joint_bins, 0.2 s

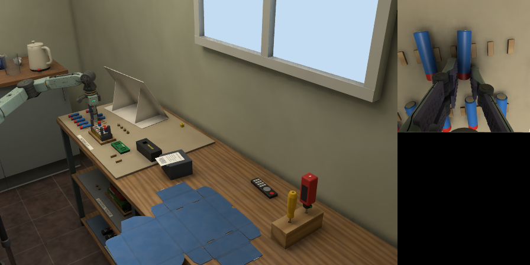R joints -26 98 82 85 -97 -99 -36, 770 -163 34, 0 0 -100, -40 -92 0, 17. Torso joints 564. Base. Camera -481 -1953 980, 69 56 -45, 62 -79 -3

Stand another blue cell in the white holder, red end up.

128 135 120 130 127 123 137 20 128 128 128 128
